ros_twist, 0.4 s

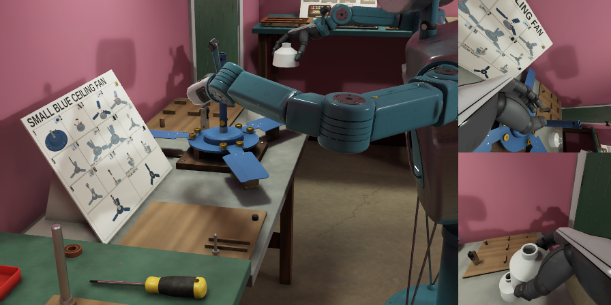R 574 -446 195, 35 61 -71, 87 -49 0, 74, tips 15 3 124, 24 91 125, 6 93 125. L 670 147 255, 0 -100 0, -82 0 57, 17, tips 15 -31 124, 24 -63 125, 6 -63 126. Base. Camera 288 1520 616, 22 -91 -36, -97 -23 -2

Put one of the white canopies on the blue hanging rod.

right_twist: {linear: {x: 0.022, y: 0.100, z: 0.214}, angular: {x: 0.00, y: 0.01, z: 0.04}}
right_gripper: {position: 0.059}
right_thumb: {thumb_x: 0.000, thumb_y: 0.000, thumb_z: 0.000}
right_index: {index_x: 0.000, index_y: 0.000, index_z: 0.000}
right_middle: {middle_x: 0.000, middle_y: 0.000, middle_z: 0.000}
left_twist: {linear: {x: 0.000, y: 0.000, z: 0.000}, angular: {x: 0.00, y: 0.00, z: 0.00}}
left_gripper: {position: 0.016}
left_thumb: {thumb_x: 0.000, thumb_y: 0.000, thumb_z: 0.000}
left_index: {index_x: 0.000, index_y: 0.000, index_z: 0.000}
left_middle: {middle_x: 0.000, middle_y: 0.000, middle_z: 0.000}
cmd_vel: {linear: {x: 0.000, y: 0.000}, angular: {z: 0.000}}
